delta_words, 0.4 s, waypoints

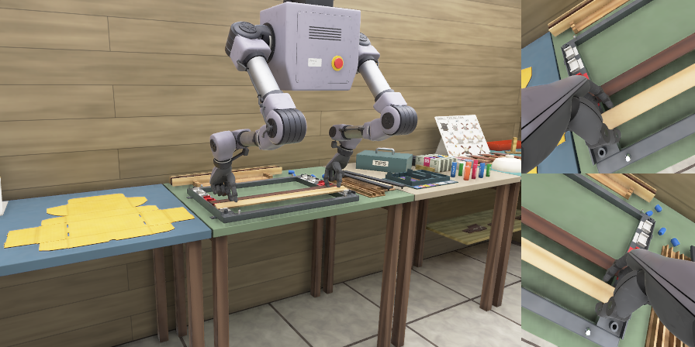R 308 406 1571, 0 92 -38, -44 34 83, 26, tips 15 18 124, 23 75 125, 5 43 74, -11 40 66, -27 38 59. L -101 406 1358, 31 92 -22, 43 -35 -83, 26, tips 15 -18 124, 23 -75 125, 5 -43 74, -11 -40 66, -27 -38 59. Base. Camera 462, 0 22 98, 100 0 0

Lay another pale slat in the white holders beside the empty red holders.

R right 3 down 1 near 6 close 1t500500499i500500500m500500500r500500500l500500500 L right 3 near 6 tipaway 0 close 1t500500500i500500500m500500500r500500500l500500499 B500500500
